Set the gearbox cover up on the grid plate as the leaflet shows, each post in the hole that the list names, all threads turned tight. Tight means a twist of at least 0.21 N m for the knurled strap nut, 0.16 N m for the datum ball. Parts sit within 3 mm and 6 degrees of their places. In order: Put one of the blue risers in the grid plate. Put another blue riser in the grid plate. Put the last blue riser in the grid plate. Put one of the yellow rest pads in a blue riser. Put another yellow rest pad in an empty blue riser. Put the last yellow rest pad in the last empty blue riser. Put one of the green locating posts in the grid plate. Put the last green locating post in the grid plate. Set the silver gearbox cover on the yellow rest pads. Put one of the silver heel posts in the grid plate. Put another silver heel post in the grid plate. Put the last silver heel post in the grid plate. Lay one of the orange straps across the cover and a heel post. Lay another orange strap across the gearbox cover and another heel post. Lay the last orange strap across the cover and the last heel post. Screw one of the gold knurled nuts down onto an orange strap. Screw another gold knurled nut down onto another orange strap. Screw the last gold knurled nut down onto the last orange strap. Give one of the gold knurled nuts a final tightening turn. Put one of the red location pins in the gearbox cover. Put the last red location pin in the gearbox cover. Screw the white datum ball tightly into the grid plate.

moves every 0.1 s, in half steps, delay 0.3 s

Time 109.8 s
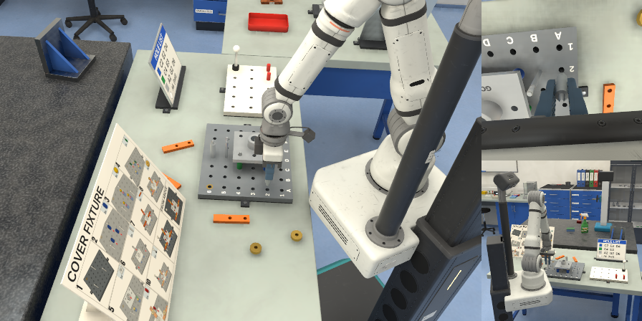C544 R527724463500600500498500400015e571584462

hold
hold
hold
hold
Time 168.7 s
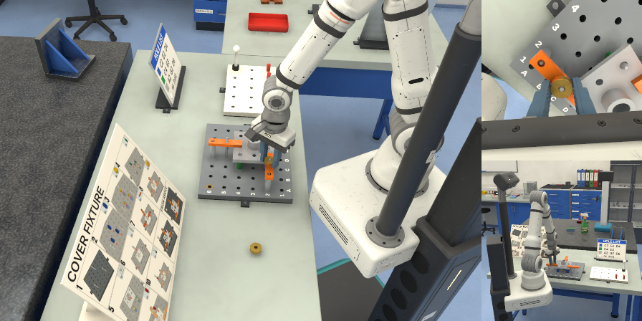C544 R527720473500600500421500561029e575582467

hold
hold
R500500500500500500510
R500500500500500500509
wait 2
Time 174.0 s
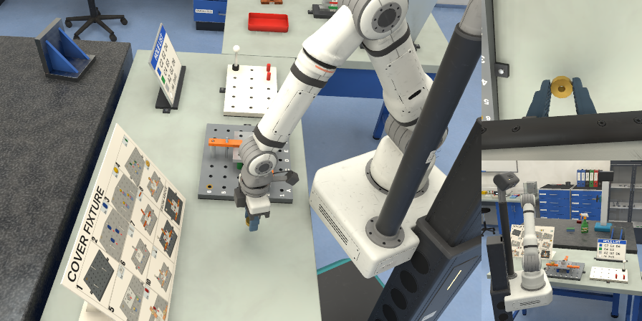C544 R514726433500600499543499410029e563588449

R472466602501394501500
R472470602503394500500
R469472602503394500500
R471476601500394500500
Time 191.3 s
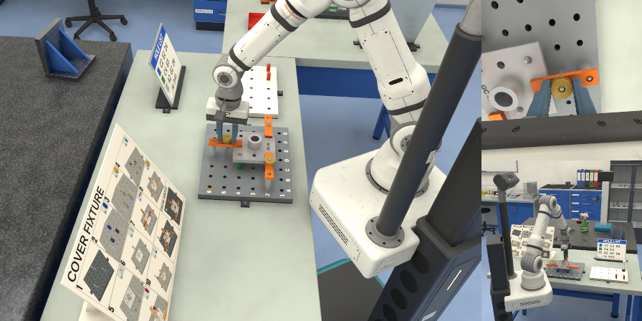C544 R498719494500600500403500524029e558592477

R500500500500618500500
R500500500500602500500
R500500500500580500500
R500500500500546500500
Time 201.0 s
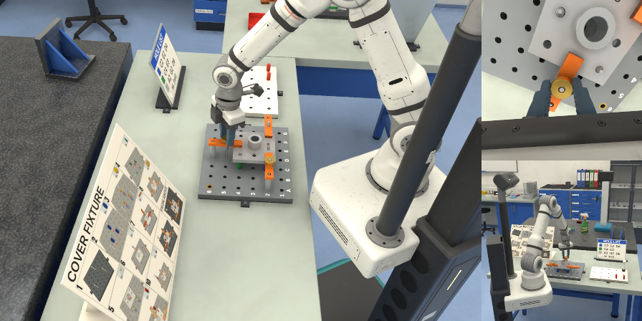C544 R498720494500600500542500409029e558592477

R500500500500620500500
R500500500500620500500
R500500500500620500500
R500500500500618500500
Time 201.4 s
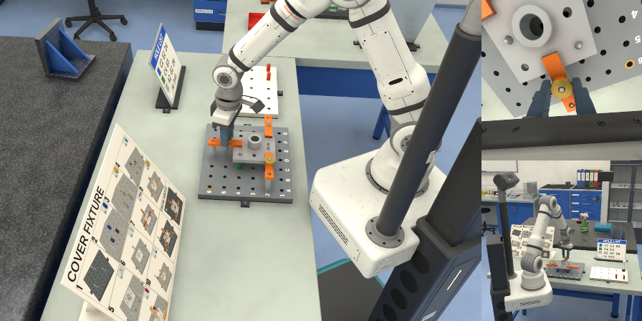C544 R498720494500600500448500415029e557592477

R500500500500600500500
R501500501500582500500
R501500501500568500500
R501500501500558500500
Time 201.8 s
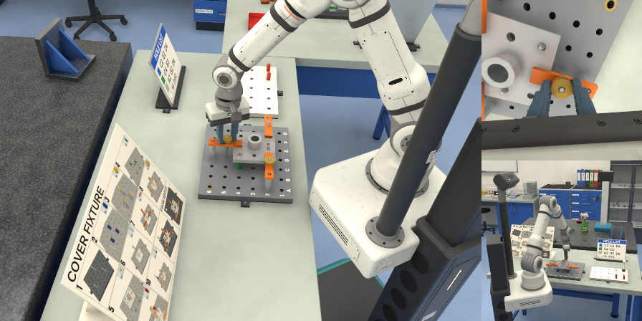C544 R498720494500600500404500473029e557592477

R501500501500554500500
R500500500500554500500
R500500500500554500500
R500500500500554500500
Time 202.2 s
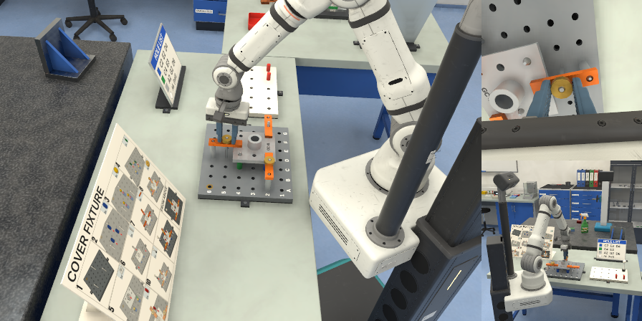C544 R498720494500600500402500521029e557592477

R500500500500554500500
R500500500500552500500
R500500500500534500500
hold
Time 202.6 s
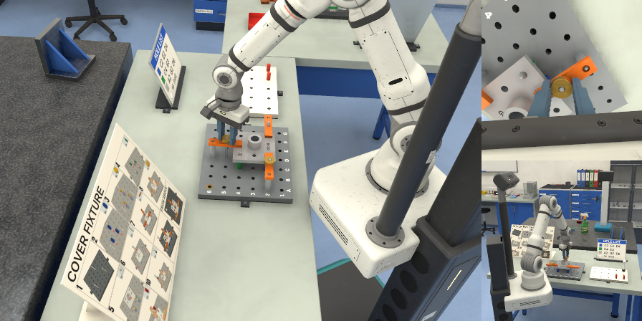C544 R498720494500600500421500561027e557592477

hold
R500500500500502500511
hold
hold
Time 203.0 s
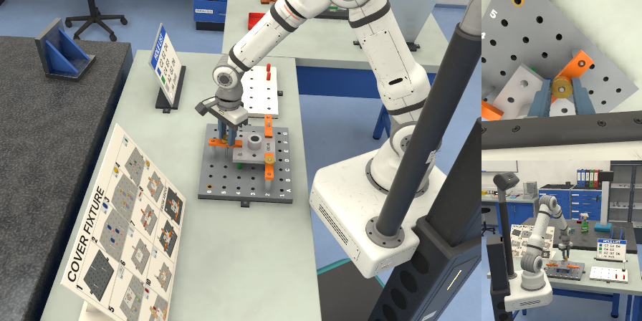C544 R498720494500600500430500572027e557592477

hold
hold
hold
R500496500
R501480499
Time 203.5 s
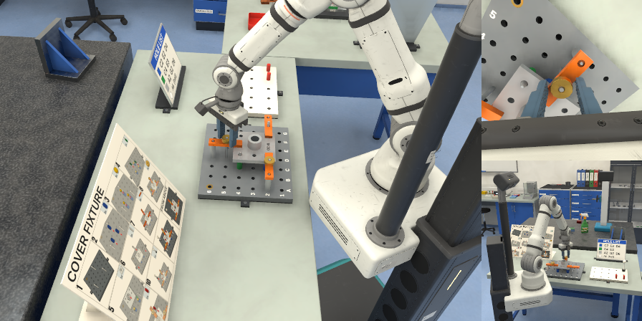C544 R498720494500600500431500572038e557592477

R500464492500496500500
R496460460500480500500
R491468426500464500500
R488482393500450500500
R488492375500442500509
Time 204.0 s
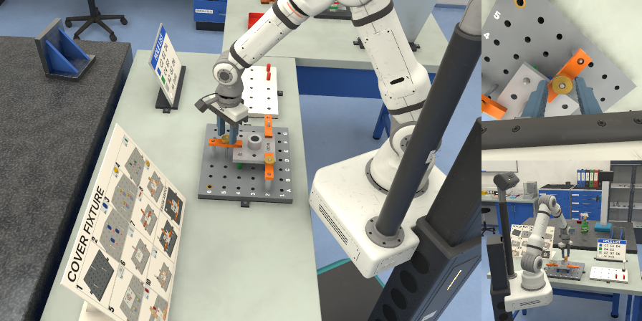C544 R498716493500600500430500572038e560590476

R488500367500438500500
R487506365500436500500
R487510368499436499500
R487512368499436499500
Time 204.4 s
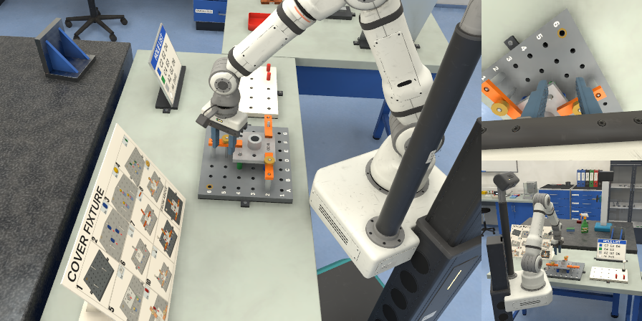C544 R495711469500600500408500539038e562588463

R485512366499436501500
R487516365499438501500
R485518366499438499500
R485520369499436499500
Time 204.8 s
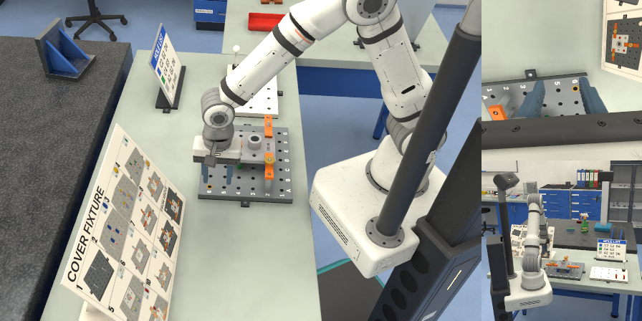C544 R493713444500600501400500499047e559590454

R487520368497436500500
R487522368499438501500
R487524368499438501500
R485526369500438500500
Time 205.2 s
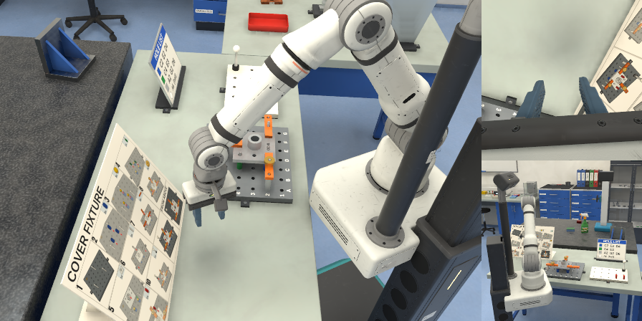C544 R489717416500600501411501454047e554596440

R486528371499438499500
R488532372497440500500
R489534382499444501500
R490534398499452501500
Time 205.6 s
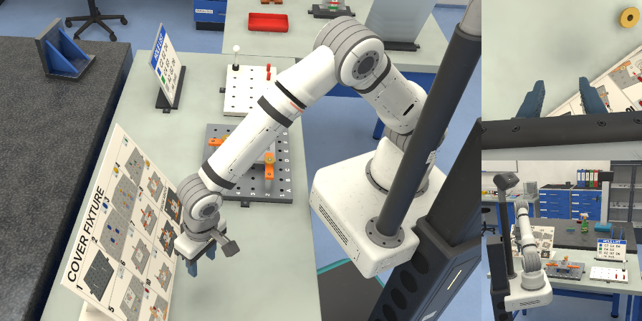C544 R486722384500600501446501416047e548609421

R491534429499466501500
R493530457500480500500
R496522481
R499514496497498500500
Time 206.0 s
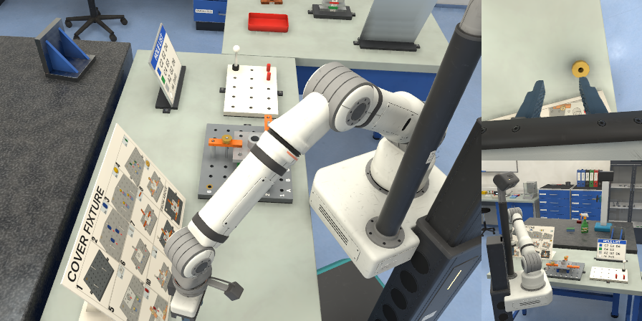C544 R484729361500600500482500402047e545622409

R499506501
R500502503500500500500
hold
hold
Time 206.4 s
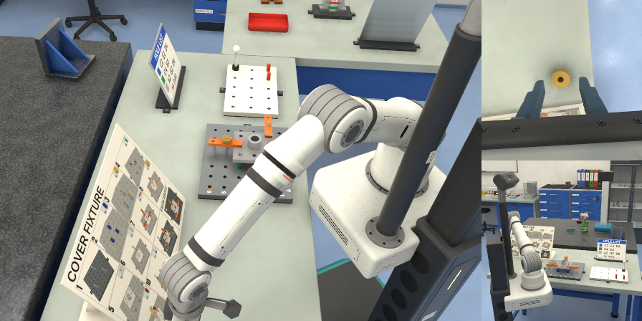C544 R483733357500600500488500401047e544625407

R501510501
R501522501
R500528500
R500524500
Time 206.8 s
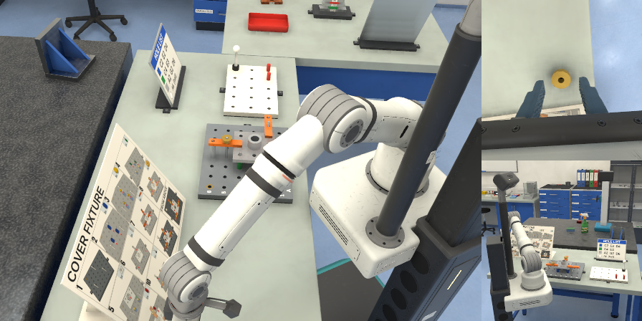C544 R483734357500600500488500401047e544625407

R500516500
R501510501
R500504500
hold
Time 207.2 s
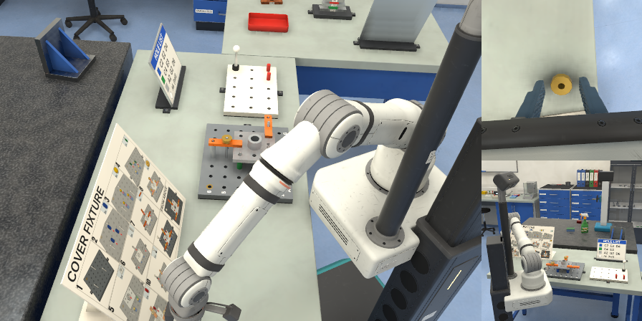C544 R483739357500600500488500401047e542628406

R500500500500498500471
hold
hold
hold
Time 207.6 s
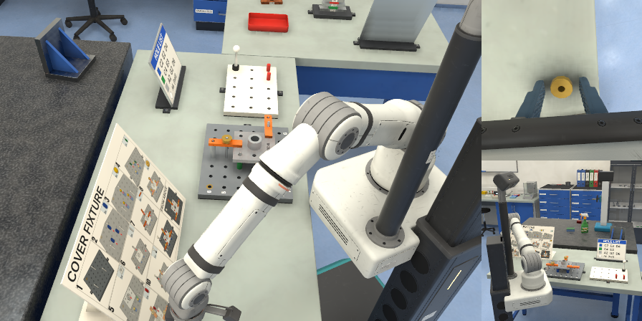C544 R484740357500600500489500401047e542629406

hold
hold
hold
hold
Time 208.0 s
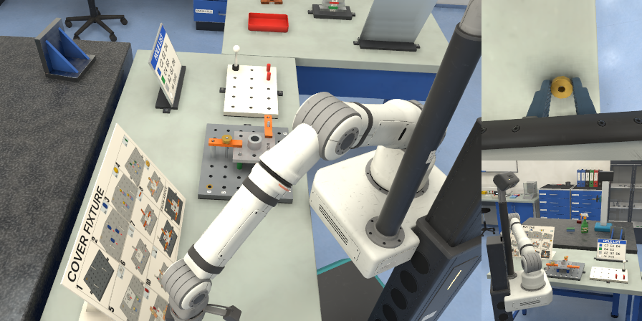C544 R484740357500600500489500401028e542629406

R501482507500498500500
R505464520500492500500
R516454556500474500500
R526454593500458500500
R532458617500448500500
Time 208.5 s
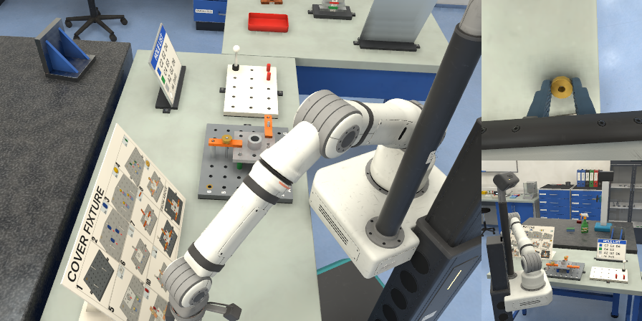C544 R484737359500600500492500400028e543625407

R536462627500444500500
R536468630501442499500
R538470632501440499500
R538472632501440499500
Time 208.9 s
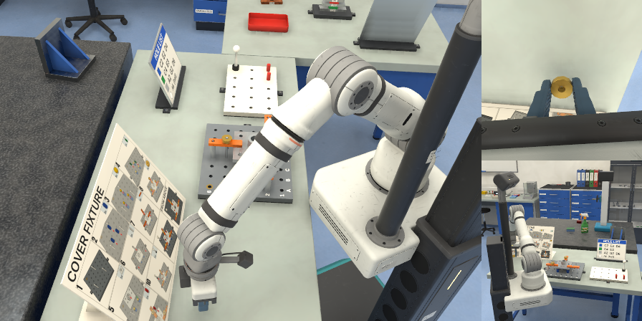C544 R490728382499600499527500404028e549608421

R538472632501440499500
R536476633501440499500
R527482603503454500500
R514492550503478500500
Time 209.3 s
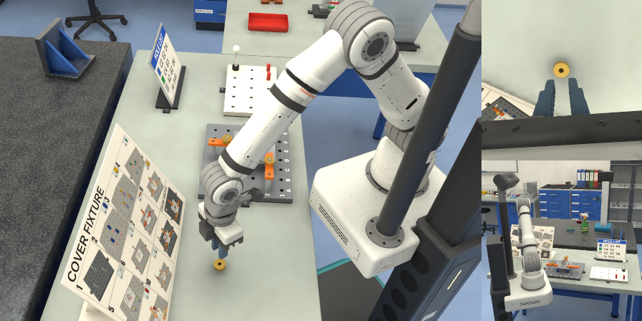C544 R499722409500600499566499425018e556595436

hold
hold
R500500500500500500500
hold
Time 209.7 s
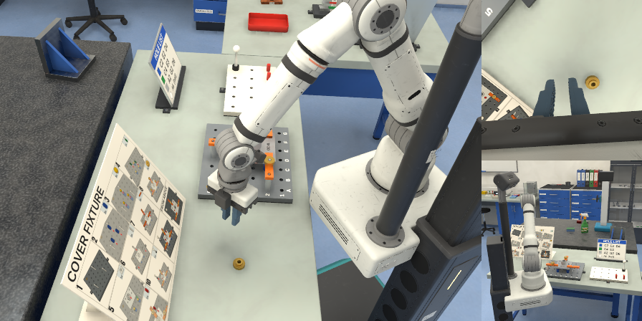C544 R502720423500600500580500440018e560591443

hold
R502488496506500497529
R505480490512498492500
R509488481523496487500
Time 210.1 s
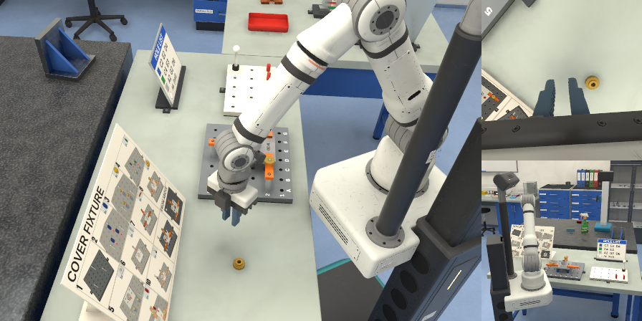C544 R502720423500600500580500440018e560591443

R512502472533494480500
R513514467539494475500
R514520465541494473500
R514528465541494473500
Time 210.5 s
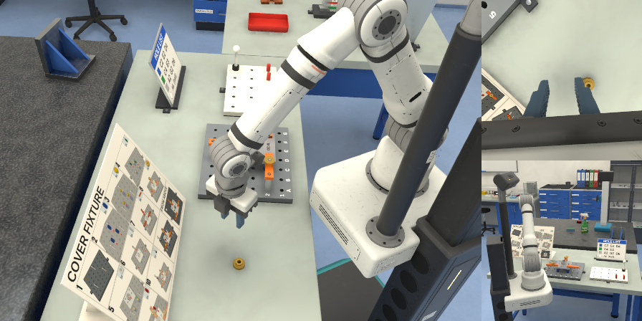C544 R504717420507599512581501442039e560592440

R514532465541494473500
R513536467539494475500
R512538469533496477500
R511538479525498483500
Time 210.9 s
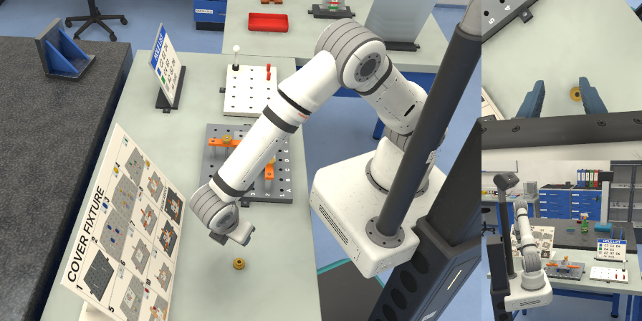C544 R507722412525588541584502446047e550604426

R506536489515498489500
R503526494506498495500
R501516499501500499500
hold
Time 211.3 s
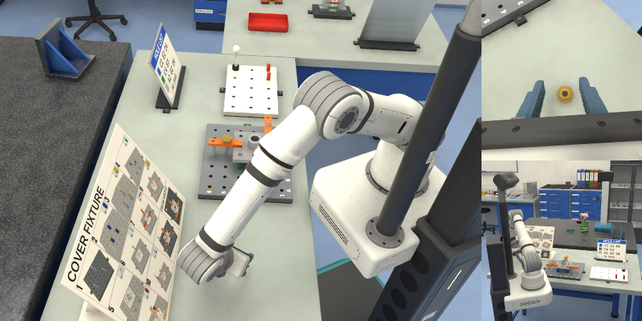C544 R509731406536571561586501449047e541624411

R500502500
hold
R500500500
R500502500
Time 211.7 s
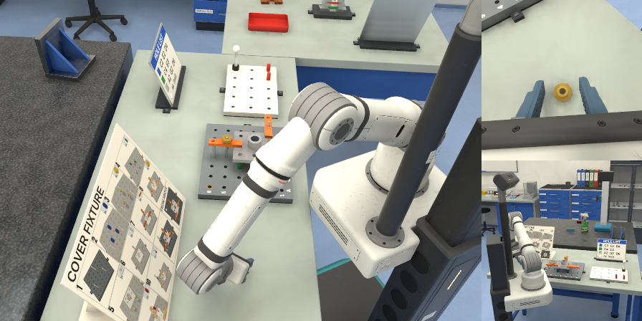C544 R509733406536570561586500449047e541626410

R500514503
R500528503
R500528503
R501518501
R500508500
R500502500
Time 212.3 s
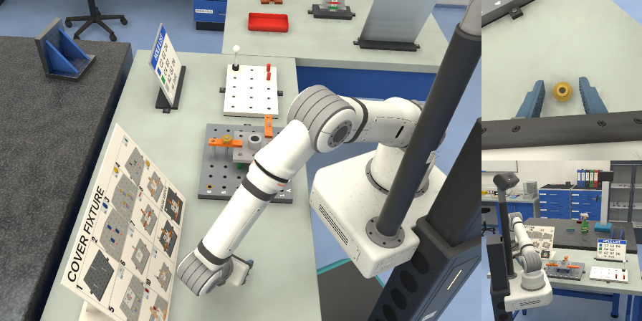C544 R509737406536570561586500449047e539629409

hold
R500498500500500500471
hold
R500500500
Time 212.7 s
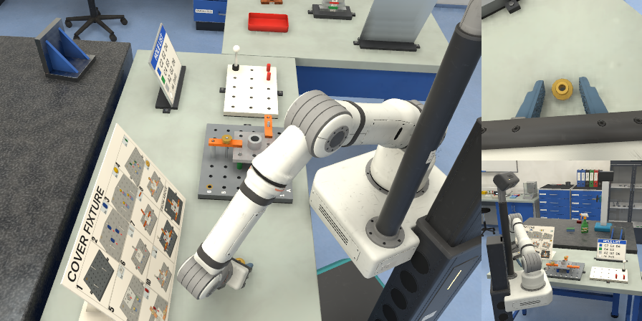C544 R509739406536570561586500449047e539630409

hold
hold
hold
hold
hold
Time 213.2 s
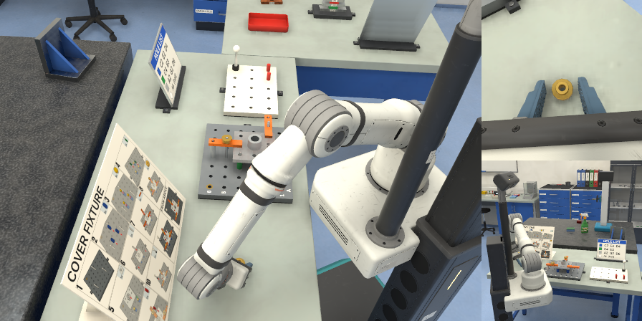C544 R509739406536570561586500449040e539630409

hold
hold
R501486501497500500500
R501474501492498500500
R501474501477496502500
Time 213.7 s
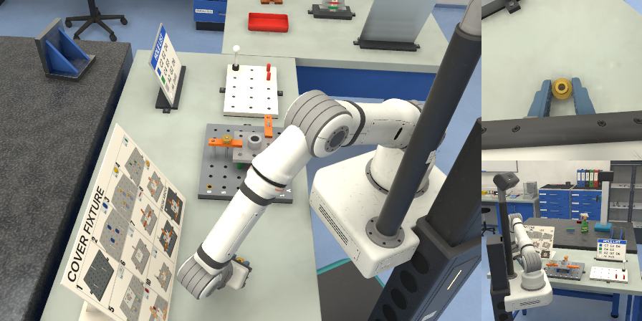C544 R509739406536570561586500449027e539630409

R503484503465494503500
R501492504456494505500
R503496503453492505500
R501496501453492508500
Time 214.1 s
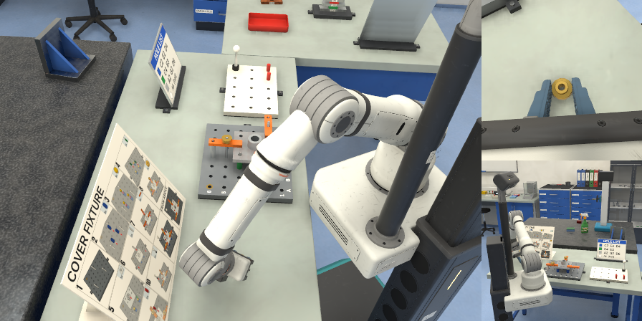C544 R509735407534579551587494452027e542620414

R501496501453492508500
R503496503452490510500
R503498503453490511500
R503498503453490511500
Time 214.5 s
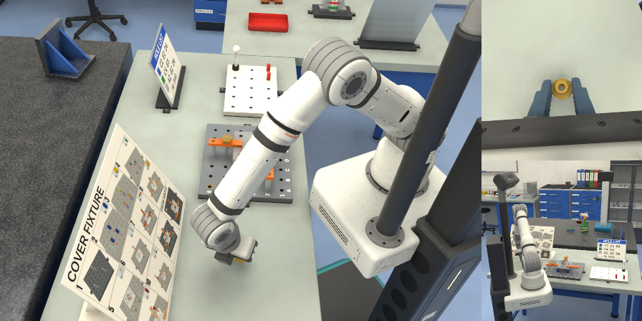C544 R510734407528593526590484460027e545611422

R501498501454490512500
R500498503456490514500
R503498503456488514500
R503498503454488515500
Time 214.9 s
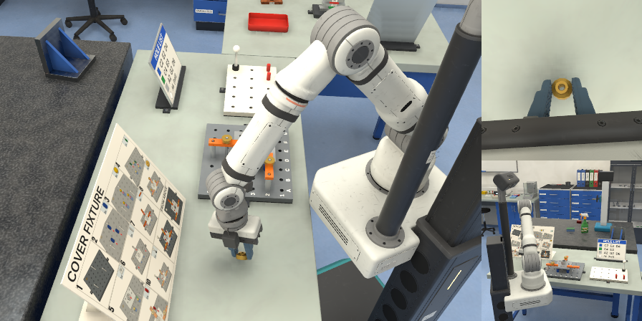C544 R510734408518598490595480475027e549601435

R501498504456490517500
R501498504454490518500
R503500503455490520500
R501502501460492518500
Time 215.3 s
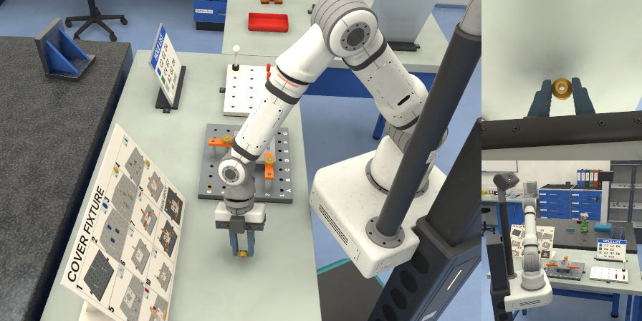C544 R511734408510592463598484487027e549599442

R500502500465494516500
R500506500474496513500
R499510501484498509500
R501512501493498504500
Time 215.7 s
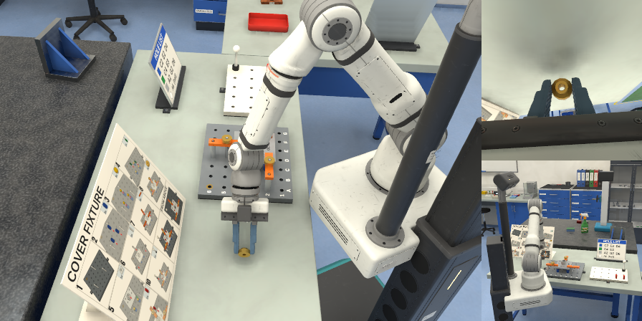C544 R511734409501576435600496496027e543602452

R500512500
hold
hold
hold
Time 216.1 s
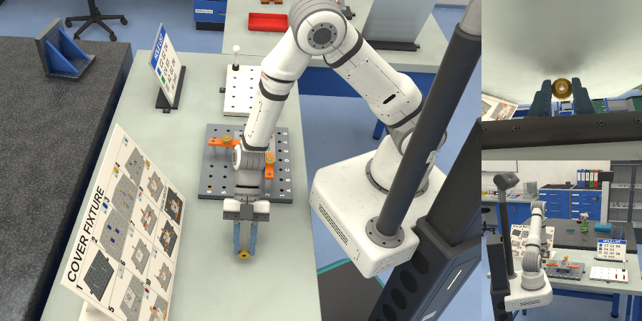C544 R511736409499571429600500498027e539606454

hold
R500504500
R503510500
R500512500
R500510500
